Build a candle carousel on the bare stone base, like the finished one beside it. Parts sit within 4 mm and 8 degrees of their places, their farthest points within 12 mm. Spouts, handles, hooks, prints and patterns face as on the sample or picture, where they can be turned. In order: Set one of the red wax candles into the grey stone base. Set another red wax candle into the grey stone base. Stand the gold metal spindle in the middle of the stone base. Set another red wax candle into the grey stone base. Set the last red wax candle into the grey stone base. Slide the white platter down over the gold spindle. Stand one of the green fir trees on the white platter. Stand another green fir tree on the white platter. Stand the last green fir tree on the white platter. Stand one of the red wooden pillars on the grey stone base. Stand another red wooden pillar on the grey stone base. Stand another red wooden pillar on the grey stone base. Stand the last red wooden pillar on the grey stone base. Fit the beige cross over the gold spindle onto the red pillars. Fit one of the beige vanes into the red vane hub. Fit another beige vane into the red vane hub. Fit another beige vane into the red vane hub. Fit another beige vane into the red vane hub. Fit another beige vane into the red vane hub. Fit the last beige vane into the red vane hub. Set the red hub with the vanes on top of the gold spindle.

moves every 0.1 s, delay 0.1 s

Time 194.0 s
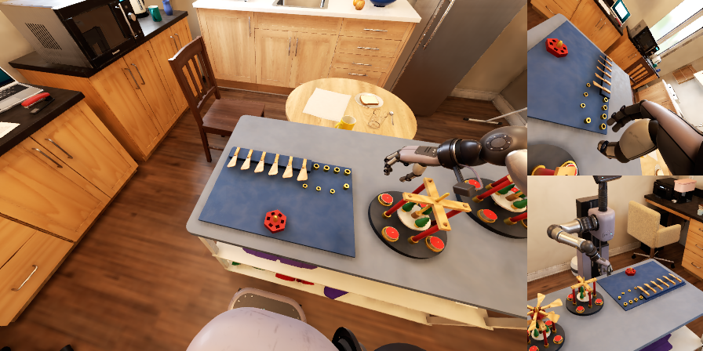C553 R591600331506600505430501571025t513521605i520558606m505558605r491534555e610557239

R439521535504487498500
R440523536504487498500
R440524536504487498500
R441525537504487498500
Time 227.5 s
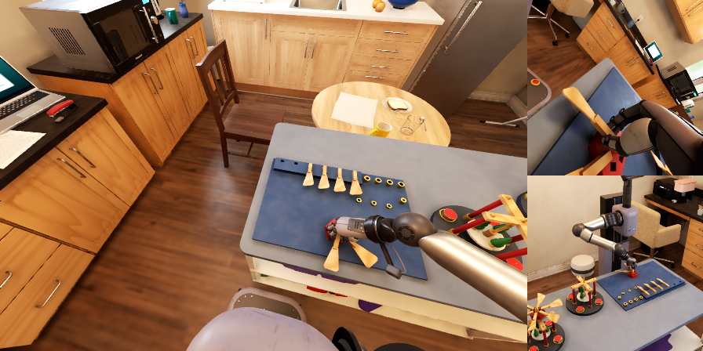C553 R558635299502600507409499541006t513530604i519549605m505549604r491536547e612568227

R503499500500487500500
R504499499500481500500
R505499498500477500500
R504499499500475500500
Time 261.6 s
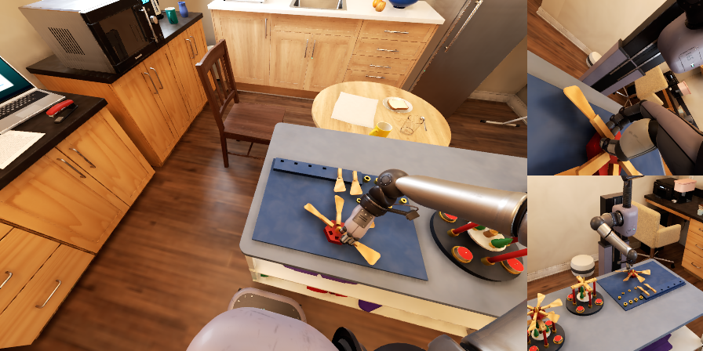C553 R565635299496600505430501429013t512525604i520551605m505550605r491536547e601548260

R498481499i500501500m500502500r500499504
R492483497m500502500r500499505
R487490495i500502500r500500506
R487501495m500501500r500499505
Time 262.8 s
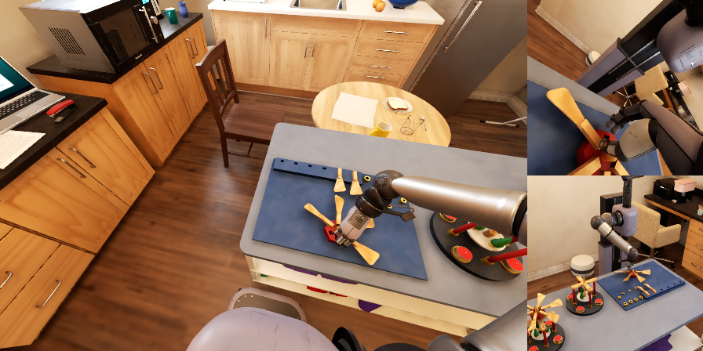C553 R561634299497600506430502429016t512524604i520553606m506553605r492534555e601547261

hold
R500507499
hold
R500502500499501501500t501495501i500505500m500505501
R500493501499502501500t501494501
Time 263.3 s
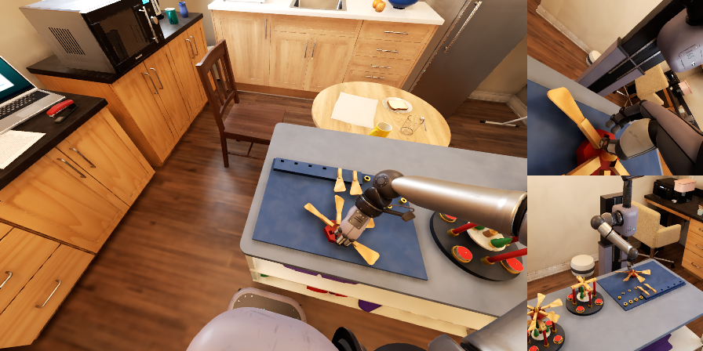C553 R561634299497600507430503429015t512526604i520553606m506553605r492534555e601547261

R501483509499506501500t501493501m500504500
R503474521500512502500
R505473535501518501500t500499500
R507477545501521502500t500501499
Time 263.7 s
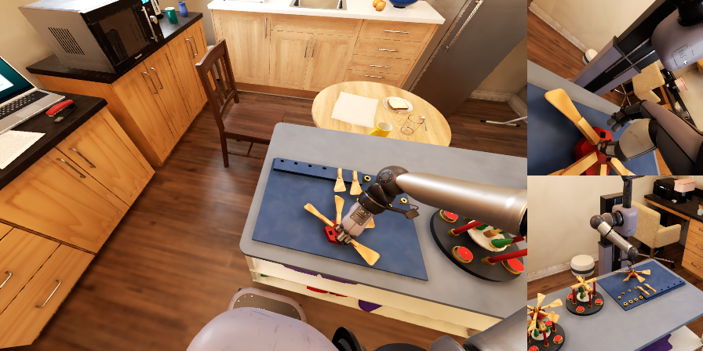C554 R562630301496600506426501433026t513520605i520558606m506558605r492534555e601545259

R508483551501523501500
R509488554502523501500
R509493555502523501500
R509496555502523501500
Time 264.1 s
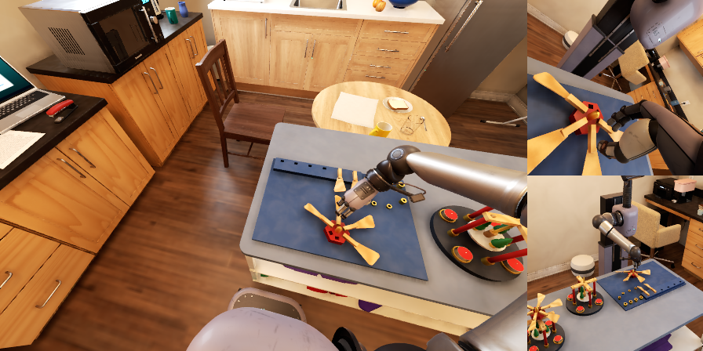C554 R565624317497600508411501454025t513521604i520558606m506558605r492534555e599545263

R509499555502524501500
R509501555503524501500
R509503555503524500500
R510505554503523500500
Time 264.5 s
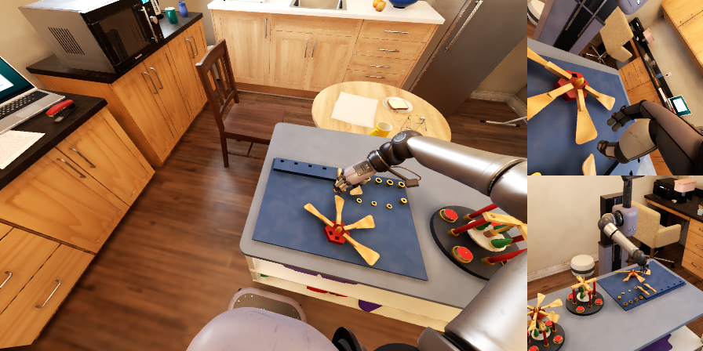C554 R568623335498599511402500479025t513521604i520558606m506558605r492534555e595549272

R511508554503523500500
R512511553503523500500
R512514547503522500500
R511516536502518499500
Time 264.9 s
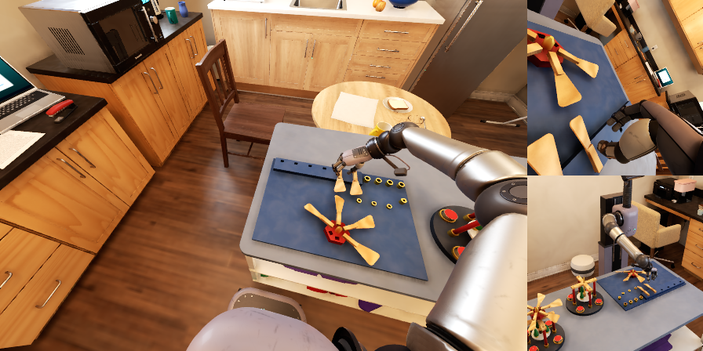C554 R572625354501599514400500506025t513521604i520558606m506558605r492534555e588555281

R508514524502513499500
hold
R501503504501503500500
hold
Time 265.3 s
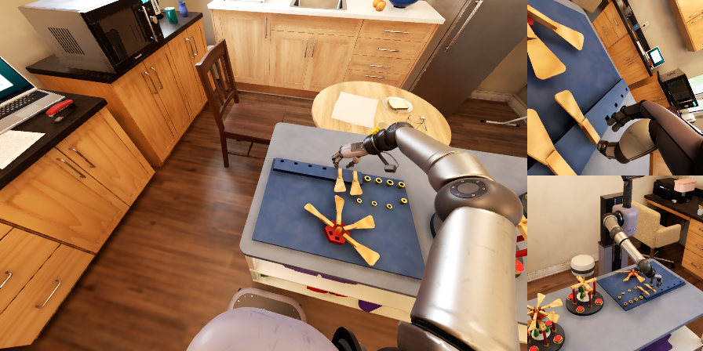C554 R576630364504599515403500523025t513521604i520558606m506558605r492534555e584563286

hold
hold
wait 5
R499507499
R499516498
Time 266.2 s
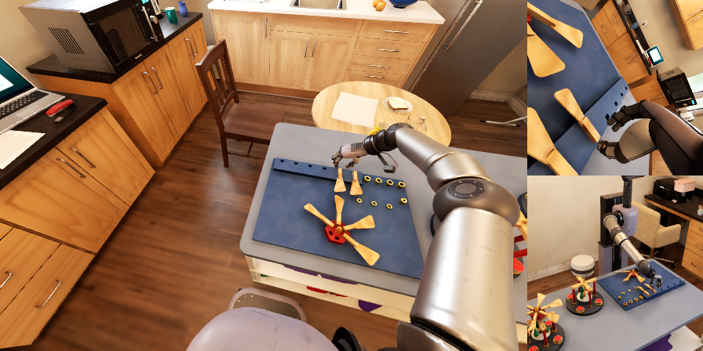C554 R576631364504599515403500524025t513521604i520558606m506558605r492534555e584563286

R499521498
R499520499
R499512499
R498506499
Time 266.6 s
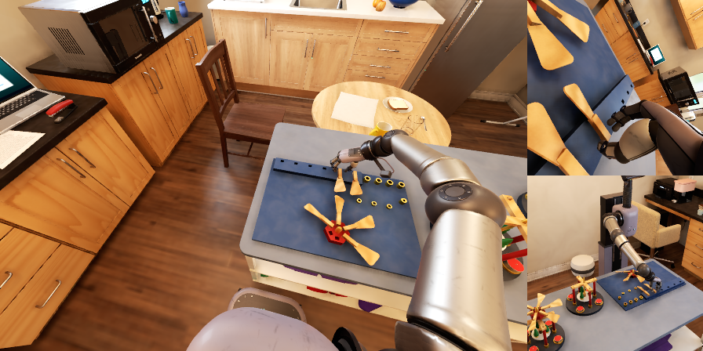C554 R576637364504599515403500524025t513521604i520558606m506558605r492534555e583567287

R499501499
Rt499504500i500495500m500496500
Rm500495500
Rt500504500i500494500
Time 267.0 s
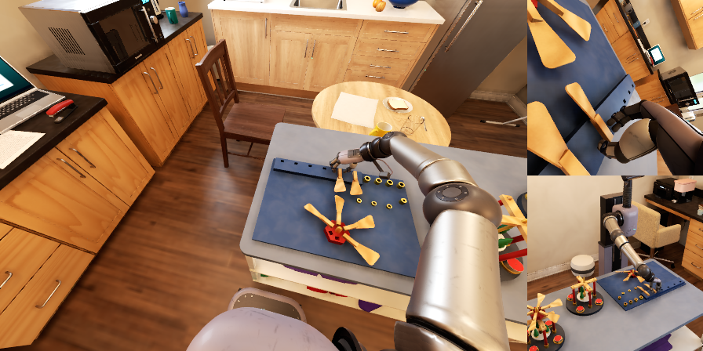C554 R576638364503599516403500524022t513522604i520557606m506556605r492534555e583568287

Rt500504500i500493499m500495500
Rt500504500i500493499m500495500
Rt500504500i500494500m500495500
Rt500504500i500495500m500495500
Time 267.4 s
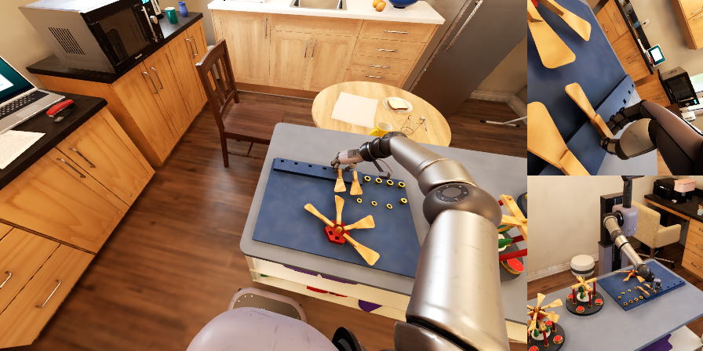C554 R576638364503599515403500523011t513527604i520550605m506550605r492534555e583568287

Rt500499500i500495500m500499500
Rt500506498i499497498m499497498
Rt501513496i499495498m499495497r500500498
Rt502519493i498493496m499493496
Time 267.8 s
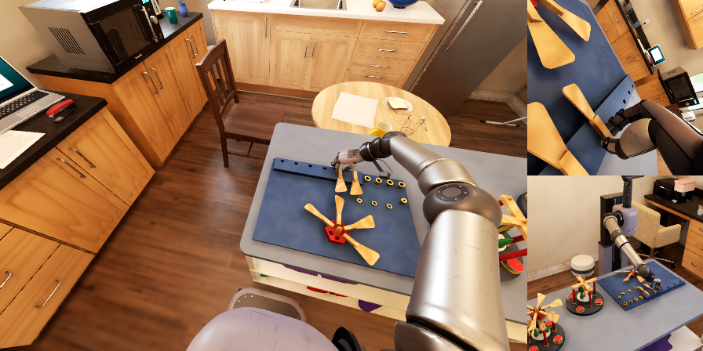C554 R576638364503599515403500524009t512527604i520548605m505549605r492534555e583568287

Rt502517494r500500497
Ri498492497m500492497
Rr500500498
Rr500500498
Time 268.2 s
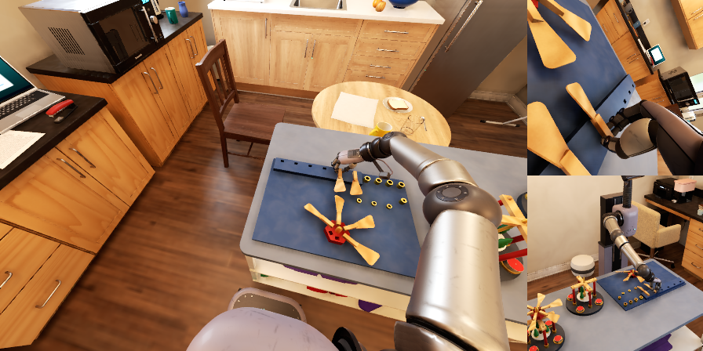C554 R576638364503599515403500523007t513529604i520548605m505548605r492534552e583568287

hold
Rm499492496r500500498
hold
Rr500501498
hold
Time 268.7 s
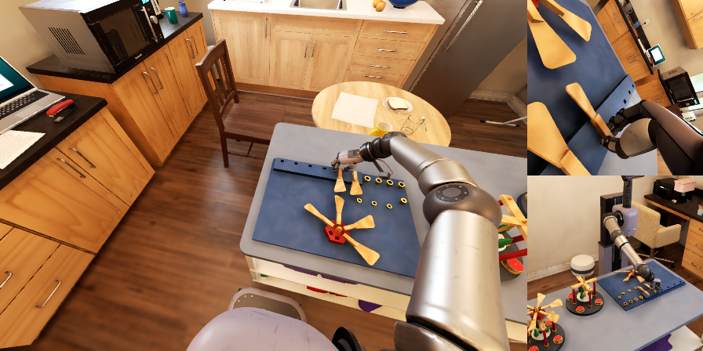C554 R576638363503599515403500523007t513529604i519548605m505548605r492534549e583568287

hold
R499492500r500501498
R499484499
R498480494
R496480485t501514495i499493497m500494497r500501500
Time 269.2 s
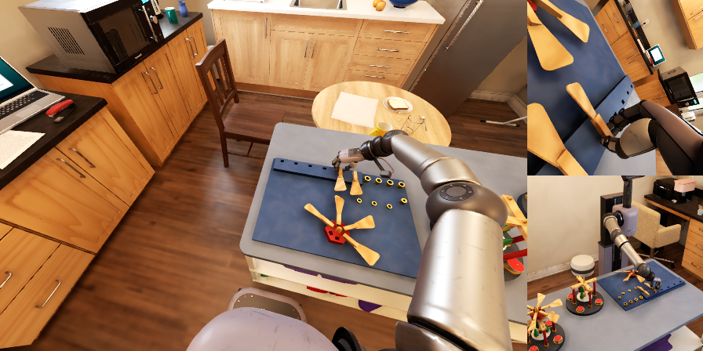C554 R576635363503599515403500523007t513529604i519548605m505548605r492536547e583566287

R492481469499500499500t501511497i499494498m500495498r500501500
R488480454499501500500
R484480443t501512496
R482480437499501501500t501514495i499493498m499493497
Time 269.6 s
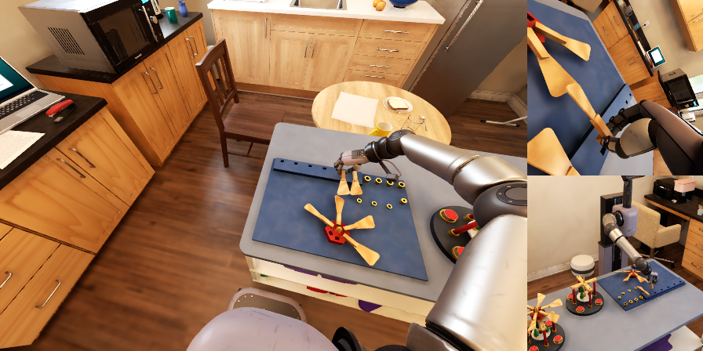C554 R574629353504599515403501524007t512528604i519548605m505548605r492537547e590556279

R481481435498501501500t501516494i499492497
R481482434m499492496e522474447
R481484433498501500500
R481486433498501500500
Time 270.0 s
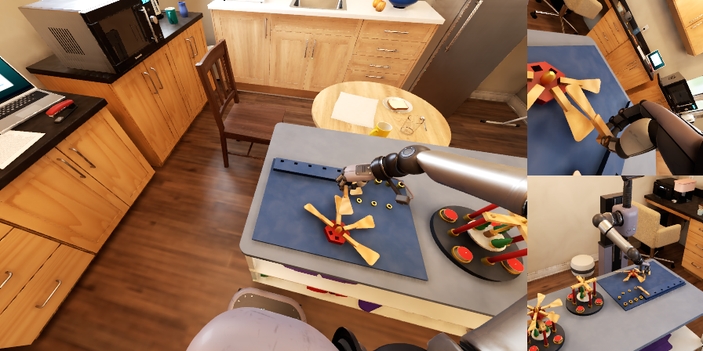C554 R568623332504599514403500526007t512529604i520548605m505548605r492537547e599544262

R481491433
R481497434497501500500
R482509440
R483519449
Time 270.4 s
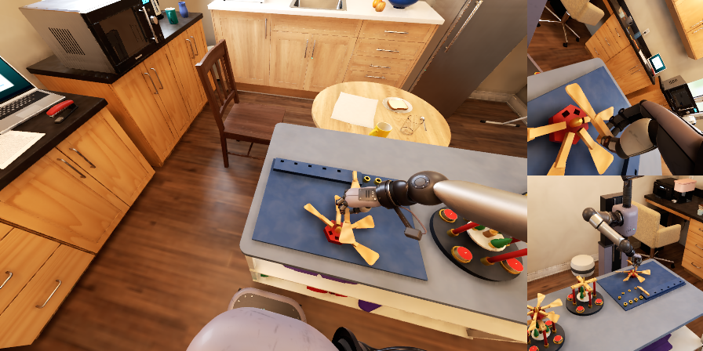C553 R562621310504599512404501527007t512529604i520548605m505548605r492537547e603538244

R486527464
R490529477
R494522489t501513496i499493498m500493497
Rt501511497i499494498m500494498
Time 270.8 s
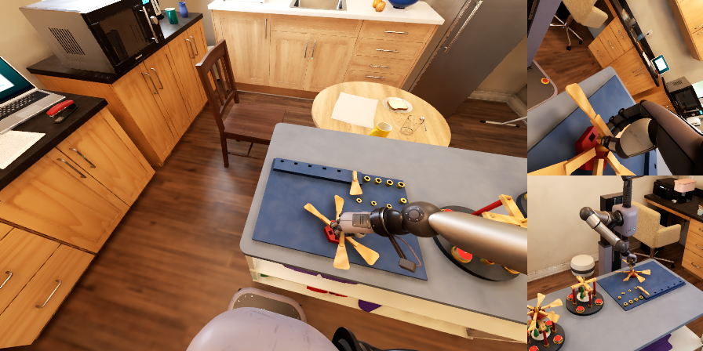C553 R558629299504599511404501527007t512529604i520548605m505548605r492537547e604538239

hold
hold
Rt501512496
hold
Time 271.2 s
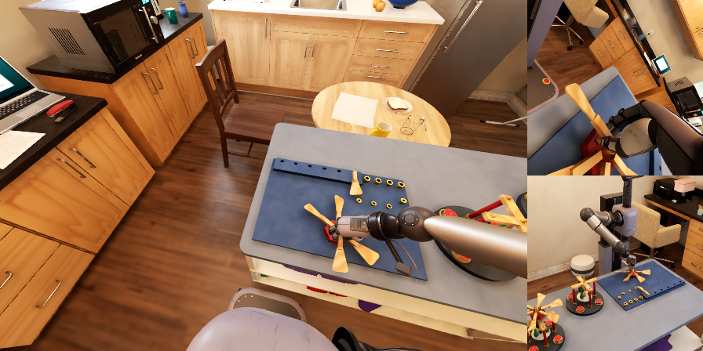C553 R558631298504599511404501527007t512528605i520548605m505548606r492537547e604539240

hold
hold
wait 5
R499502500501501502500
R499504501502502504500
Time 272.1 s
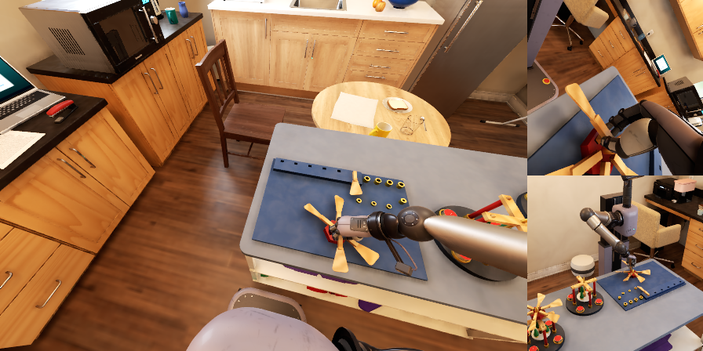C553 R558631298504599511404501527007t512528604i520548605m505548606r492537547e604539240

R499506501
R499506501
R499506500
R499506500
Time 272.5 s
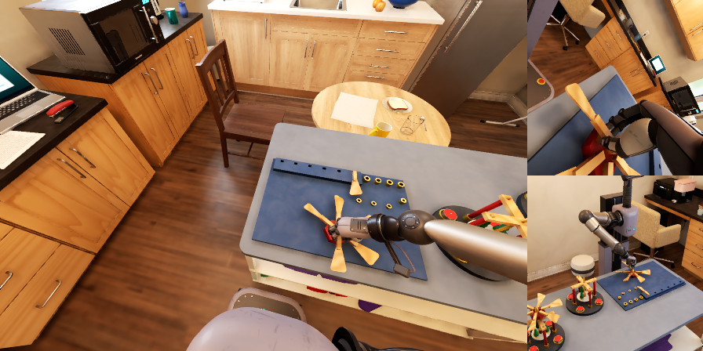C553 R557633298501599513404497529007t512528604i520548605m505548606r492537547e606542239

Rm500494497
Rt501514495i498493497m500493496
R499502500500500500500t501516494
Rt502517494i498492497
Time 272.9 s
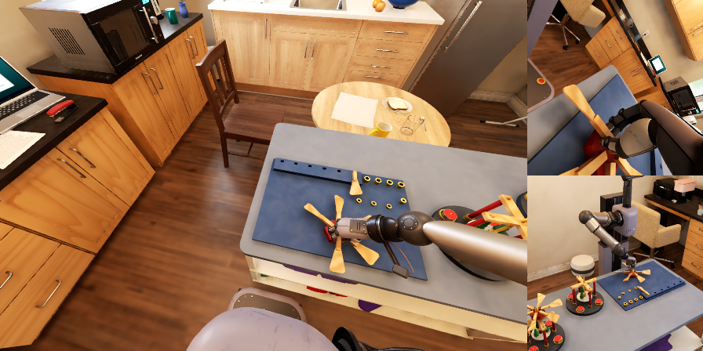C553 R558634298501599513404497529007t512528604i520548605m505548605r492537547e606543239

Rm500493497
Ri499492497
R499502500t502520492i499490496m499491496
R499505500t502521492
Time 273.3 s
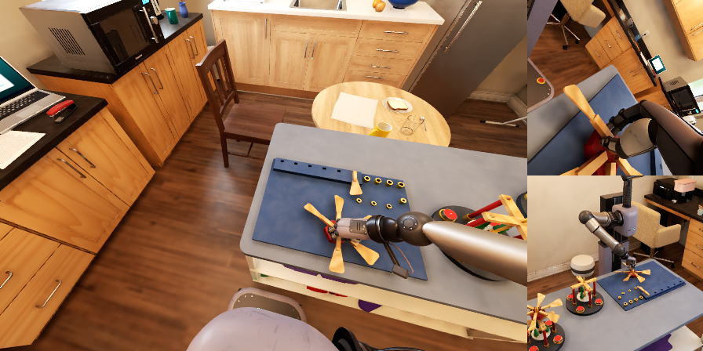C553 R558634298501599513404497529007t512528604i519548605m506548605r492537547e606543239

R499506500t502521491m499490495
R499507501
hold
hold
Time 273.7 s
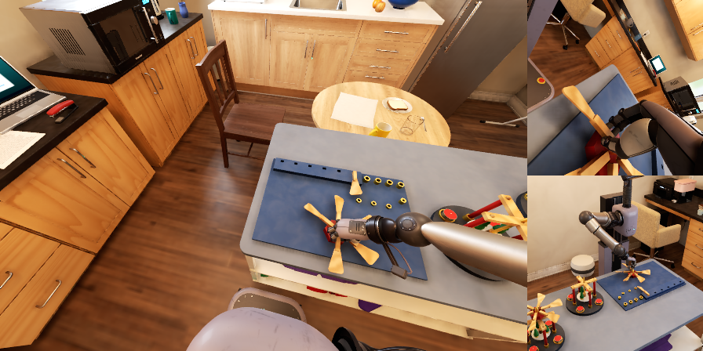C553 R557635298501599513404497529006t512529604i520548605m505548604r492537547e606544240

R500502501
R500499500
R500497500500497500500
R501497500500491500500
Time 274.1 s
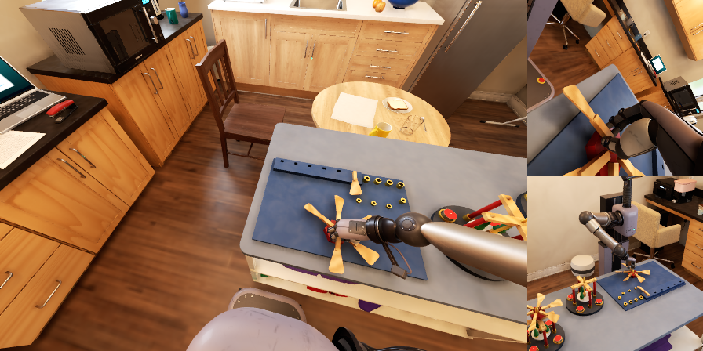C553 R558635298501599513404497529006t512529604i520548605m505548605r492537547e607544240

R503497499500485500500t502518493i498491496m500492496
R504499499500481500500t502515495i498493497m500493497
R504499499500479500500
R505499500500478500500
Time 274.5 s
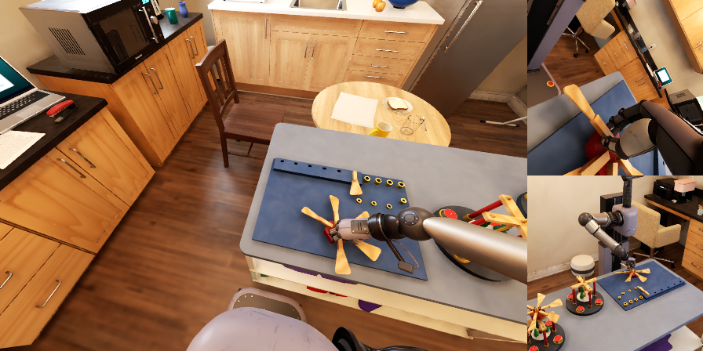C553 R559635298499599513401497513007t512528604i520548605m505548605r492537547e607546239

R505499500500477500500i499492497
R505500500500477500500
R504500500500477500500
R504499500500477500500
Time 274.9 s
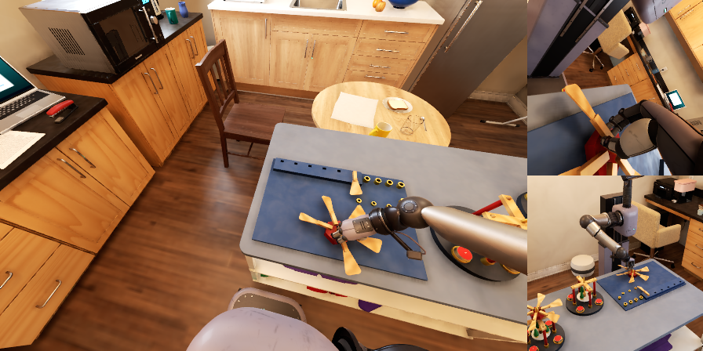C553 R560635298495599512401497486007t512528604i520548605m505548605r492537547e608549242

R504499501500477500500
R505499501500477500500
R505500502500478500500
R504500502500478500500
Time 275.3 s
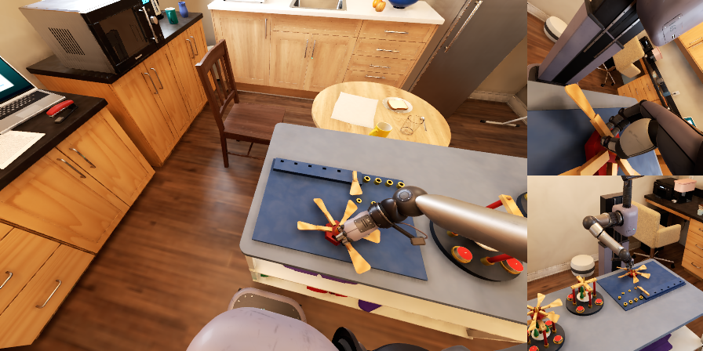C553 R562635298492599511408497461007t512528604i520548605m505548605r492537547e606549248

R504499503500478500500
R503499503500477500500
R503499503500479499500
R502499502500483499500
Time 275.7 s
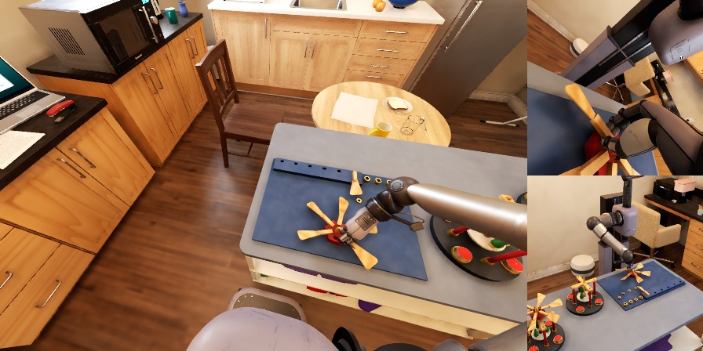C553 R564635299489599508421497438007t512528604i520548605m505548605r492537547e604549255

R501499501500488500500t500508498i499496499m500497499
Rt499500500i500499500m500499500
R500500500t500499500i500501500m500502500
Rt500498500i500503500m500503500
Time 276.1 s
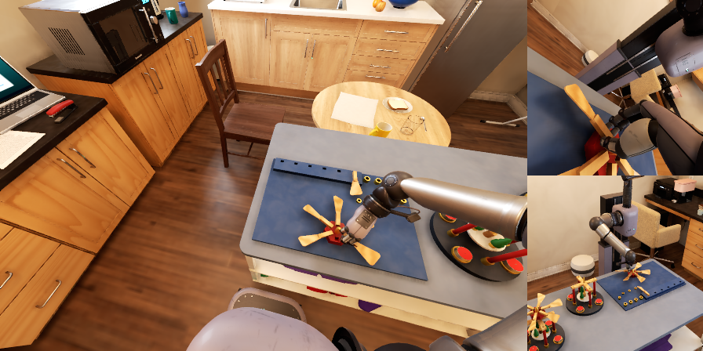C554 R564635299488599507430497428009t512527605i520549605m505549605r492537547e602549259

Rt500498500
Rm500502500
Ri500502500m500502500r500499502
Ri500502500m500502500r500498505
R499494500r500498505
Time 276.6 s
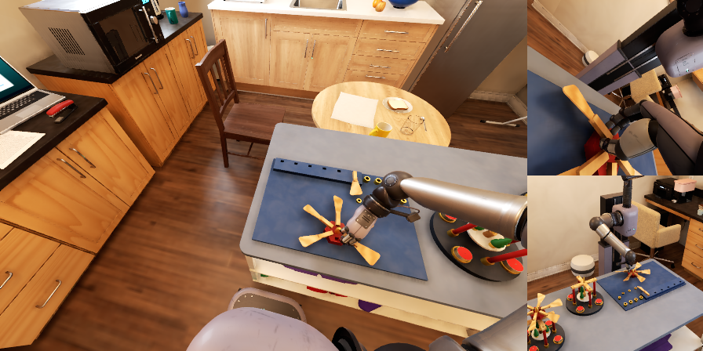C553 R564635299488599507430497428014t512525604i520552605m505552605r492536547e602549259

R499485500m500501500r500498505
R496482498r500499504
R490487495
R487496494r500500502
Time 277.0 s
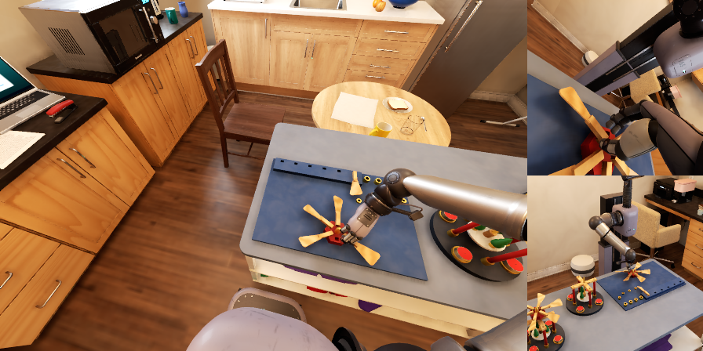C554 R564632299488599507430497428016t512525605i520553605m505553605r492534553e602547258

R490505496
R495509498
R498511500
R499511500
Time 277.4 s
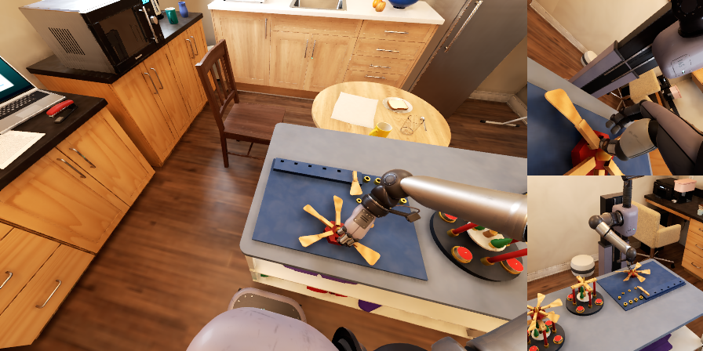C553 R561632298488599507430497428016t512525605i520553605m505553605r492534555e602547258

R499511500t501501500
R499511499
hold
hold
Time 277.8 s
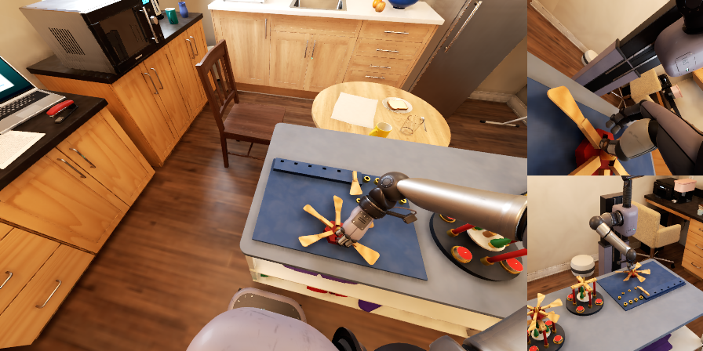C553 R561634298489599507430497428016t512525604i520553605m505553605r492534555e602548259

R499507499499500500500
hold
Rt502500501
R500505500t502495501i500505500m500505500
R500497501499501501500
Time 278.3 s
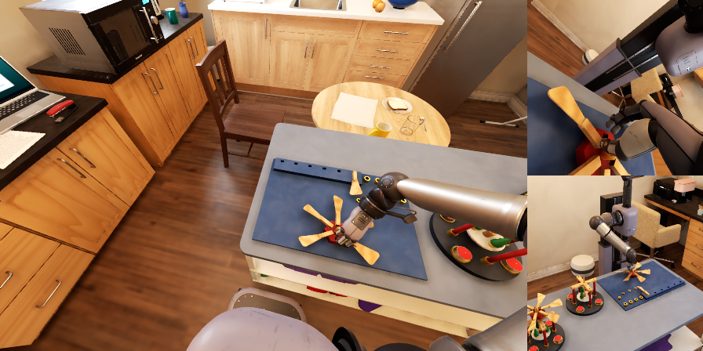C553 R562634298490599508430498428015t512525604i520553605m505553605r492534555e602548259

R502488504499503501500t503494501
R507479514500509501500t503493501
R513473526501515501500t500497500
R517475537501520501500t499500499
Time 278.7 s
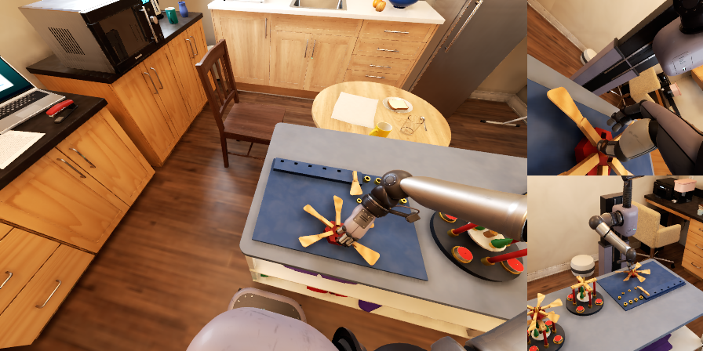C554 R562631299489599508428497431025t514520605i520558605m505558605r492534555e602547257

R521479545502523500500
R522485549502523500500
R522489550502523500500t499501500
R522493551502523500500
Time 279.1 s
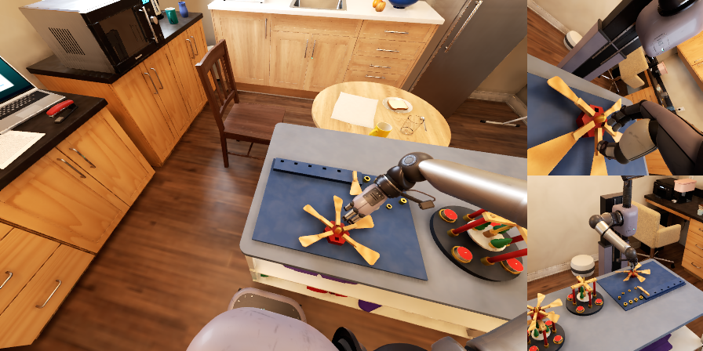C553 R569624313491599512413498450025t513520604i520558605m505558605r492534555e602546258

R521496552502524500500
R521500552502524500500
R521502552503524500500
R521505552503523499500
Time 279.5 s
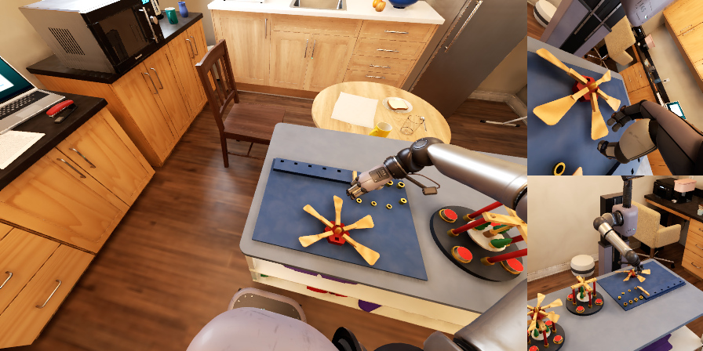C554 R577623330494599515403498475025t513521604i520558605m505558605r492534555e599549266

R521508552503523499500
R520511551502523499500
R519514549502523499500
R515516541502520499500
